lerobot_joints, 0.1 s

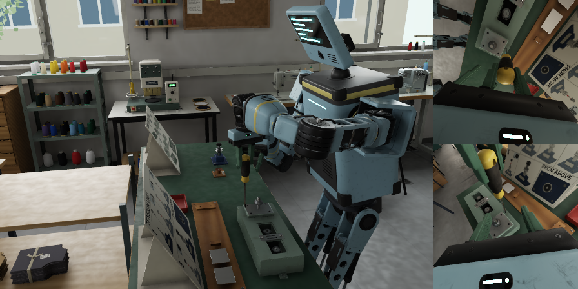R joints 31 1 -34 126 -149 86 173, 391 61 1069, 42 73 -54, 87 -50 1, 64. L joints 106 34 -86 105 98 -96 -4, 420 133 1120, -1 1 -100, 97 24 -1, 33. Torso joints 512. Base. Camera 711 1286 1619, -15 -93 -34, -99 17 -2
{"right_j1.pos": 31.0, "right_j2.pos": 0.8, "right_j3.pos": -33.8, "right_j4.pos": 126.4, "right_j5.pos": -149.4, "right_j6.pos": 85.9, "right_j7.pos": 172.7, "right_grip.pos": 58, "left_j1.pos": 106.3, "left_j2.pos": 33.9, "left_j3.pos": -86.4, "left_j4.pos": 105.4, "left_j5.pos": 98.3, "left_j6.pos": -96.3, "left_j7.pos": -4.0, "left_grip.pos": 30, "t1.pos": 511.7, "forward.pos": 0.0, "left.pos": 0.0, "turn_left.pos": 0.0}

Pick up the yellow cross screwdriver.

{"right_j1.pos": 31.1, "right_j2.pos": 0.8, "right_j3.pos": -33.9, "right_j4.pos": 126.4, "right_j5.pos": -149.5, "right_j6.pos": 86.0, "right_j7.pos": 172.7, "right_grip.pos": 58, "left_j1.pos": 107.4, "left_j2.pos": 38.4, "left_j3.pos": -87.7, "left_j4.pos": 108.9, "left_j5.pos": 99.2, "left_j6.pos": -95.3, "left_j7.pos": 19.3, "left_grip.pos": 18, "t1.pos": 511.4, "forward.pos": 0.0, "left.pos": -0.2, "turn_left.pos": 0.0}
